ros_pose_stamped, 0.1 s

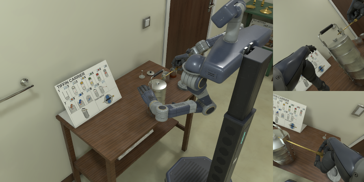R 391 -116 247, 1 36 -93, 100 -4 0, 3, tips 18 34 106, 18 59 107, 7 45 62, -10 43 56, -22 42 51. L 361 224 222, 60 -29 -74, -67 32 -67, 96, tips 15 28 114, 21 -121 115, 4 -122 116, -13 -122 112, -28 -118 91. Base. Camera -430 1183 1255, 53 -58 -62, -74 -67 0
right_pose: {position: {x: 0.3914, y: -0.1155, z: 0.2471}, orientation: {x: -0.709, y: -0.680, z: -0.133, w: 0.128}}
right_gripper: {position: 0.0034}
right_thumb: {thumb_x: 0.0176, thumb_y: 0.0336, thumb_z: 0.1060}
right_index: {index_x: 0.0183, index_y: 0.0587, index_z: 0.1070}
right_middle: {middle_x: 0.0066, middle_y: 0.0452, middle_z: 0.0624}
right_ring: {ring_x: -0.0101, ring_y: 0.0426, ring_z: 0.0559}
right_little: {little_x: -0.0219, little_y: 0.0417, little_z: 0.0509}
left_pose: {position: {x: 0.3605, y: 0.2243, z: 0.2218}, orientation: {x: -0.497, y: 0.790, z: -0.303, w: 0.190}}
left_gripper: {position: 0.0960}
left_thumb: {thumb_x: 0.0152, thumb_y: 0.0277, thumb_z: 0.1142}
left_index: {index_x: 0.0212, index_y: -0.1212, index_z: 0.1149}
left_middle: {middle_x: 0.0042, middle_y: -0.1217, middle_z: 0.1160}
left_ring: {ring_x: -0.0126, ring_y: -0.1221, ring_z: 0.1123}
left_little: {little_x: -0.0285, little_y: -0.1182, little_z: 0.0913}
base: {forward: 0.0000, left: 0.0000, turn_left: 0.000}

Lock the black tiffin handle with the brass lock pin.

right_pose: {position: {x: 0.3926, y: -0.0946, z: 0.2476}, orientation: {x: -0.709, y: -0.680, z: -0.133, w: 0.128}}
right_gripper: {position: 0.0000}
right_thumb: {thumb_x: 0.0185, thumb_y: 0.0413, thumb_z: 0.1021}
right_index: {index_x: 0.0201, index_y: 0.0493, index_z: 0.1020}
right_middle: {middle_x: 0.0066, middle_y: 0.0444, middle_z: 0.0629}
right_ring: {ring_x: -0.0106, ring_y: 0.0421, ring_z: 0.0566}
right_little: {little_x: -0.0215, little_y: 0.0417, little_z: 0.0508}
left_pose: {position: {x: 0.3608, y: 0.2245, z: 0.2217}, orientation: {x: -0.497, y: 0.790, z: -0.303, w: 0.190}}
left_middle: {middle_x: 0.0042, middle_y: -0.1217, middle_z: 0.1159}
left_ring: {ring_x: -0.0126, ring_y: -0.1223, ring_z: 0.1122}
left_little: {little_x: -0.0279, little_y: -0.1185, little_z: 0.0912}
base: {forward: 0.0001, left: 0.0000, turn_left: 0.000}
